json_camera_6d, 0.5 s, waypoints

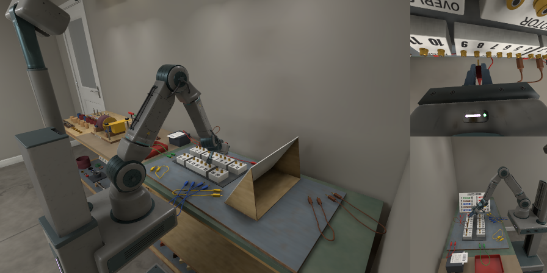R 105 89 1225, 39 31 87, -89 -13 45, 12. Base. Camera 629, -4 -93 -36
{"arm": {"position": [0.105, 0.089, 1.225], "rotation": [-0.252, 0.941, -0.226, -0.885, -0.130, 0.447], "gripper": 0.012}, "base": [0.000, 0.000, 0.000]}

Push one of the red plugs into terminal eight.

{"arm": {"position": [0.108, 0.095, 1.227], "rotation": [-0.252, 0.941, -0.226, -0.885, -0.130, 0.447], "gripper": 0.000}, "base": [0.000, 0.000, 0.001]}
